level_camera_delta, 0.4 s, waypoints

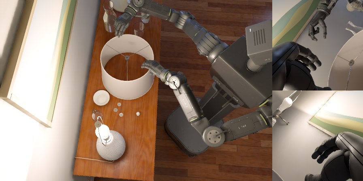R -84 1149 766, -38 72 -58, -39 -70 -60, 28, tips 13 19 104, 20 60 105, 5 60 105, -8 34 56, -18 33 50. L 73 1164 564, -52 83 21, 49 49 -72, 42, tips 13 -13 104, 17 -67 105, 3 -67 105, -10 -67 102, -23 -69 92. Camera 1554, 1 93 36, 100 -1 0

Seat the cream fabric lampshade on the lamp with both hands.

R500500500500500500501t500499500i500500500m500500500r500500500l500499500 L506497531524485482501t500500500i500500500m500500500r500500500l501500500
